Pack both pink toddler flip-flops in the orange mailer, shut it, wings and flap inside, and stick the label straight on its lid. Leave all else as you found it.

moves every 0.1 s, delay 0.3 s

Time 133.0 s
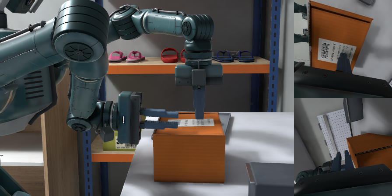C510 R519557470599503488497600501012e470509417 L530561498503600500599497487000e489501562

R501499459499500499500e448525454 L499505500
R500500467e456522468
R501501478e470515481 L498502500
L496495500
R500500498 L488492501
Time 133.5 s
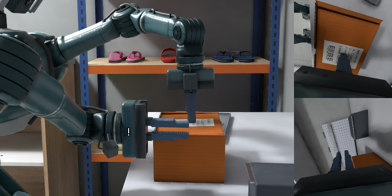C510 R521557448599500487500600500012e446522392 L528564498503600499599497487000e490501564

L477493503
L474500503e496488511
L482508502
L492511501
L498509500
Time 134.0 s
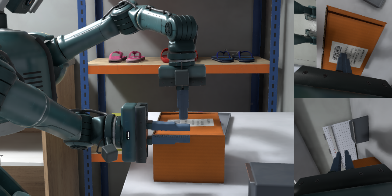C510 R521557446599500488500600500012e442523389 L520562499503600499599497487000e488497567

L500505500
hold
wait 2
R501499498500500500540 L500498500501500501540
R500498496500500500540e491505495 L500491501501500501540
R499497493500500500540e486508493 L501480504500500500540
